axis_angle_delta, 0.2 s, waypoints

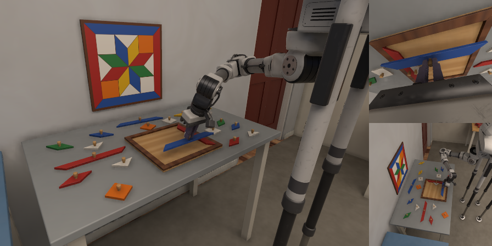R 522 216 79, 37 0 -93, 1 100 1, 12. Base. Camera -56 736 449, 70 -60 -38, -64 -77 3

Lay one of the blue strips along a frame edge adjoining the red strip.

position: -2.3 1.3 -1.5; rotation: 0.11 0.99 -0.05 0.2; gripper: 0.0
base: 0.0 0.0 0.0
